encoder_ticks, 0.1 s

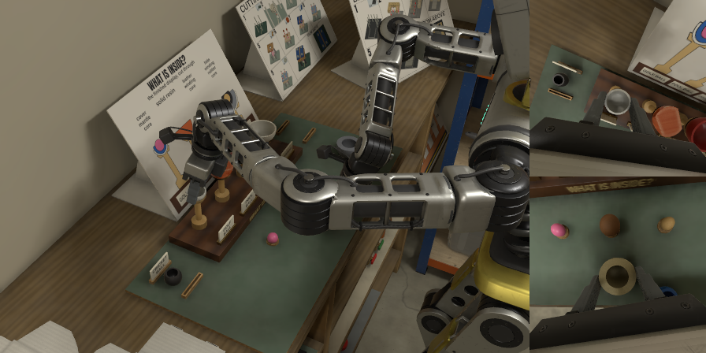R joints 93 -1 -113 104 -114 70 103, 368 76 44, 33 6 -94, 18 -98 0, 61. L joints 89 33 -90 65 79 -78 -136, 618 235 136, 26 5 -97, 18 -98 0, 41. Torso joints 453. Base. Camera 54 1018 992, 35 -68 -65, -89 -46 0
3102,2036,765,3229,750,2847,3214,61,3057,2418,1029,2793,2942,1156,503,41,453,0,0,2048

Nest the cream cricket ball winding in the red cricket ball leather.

3103,2036,765,3229,750,2847,3214,56,3057,2418,1029,2792,2942,1156,503,56,453,0,0,2048
